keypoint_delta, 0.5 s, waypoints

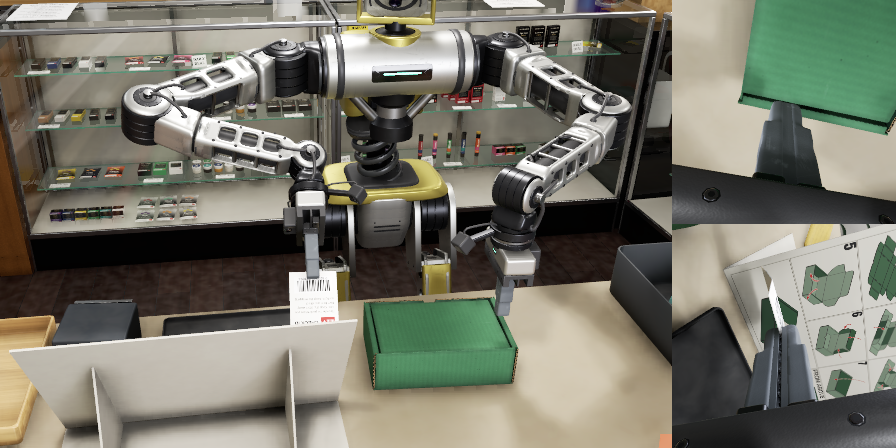R -35 639 1032, 6 58 -82, 4 -82 -57, 0. L 272 689 1008, 0 100 -1, -8 1 100, 0. Base. Camera 818, 0 47 88, 100 0 0

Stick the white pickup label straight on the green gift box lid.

R622503523502497498501504504 L500499500500500500500500500 B500500500
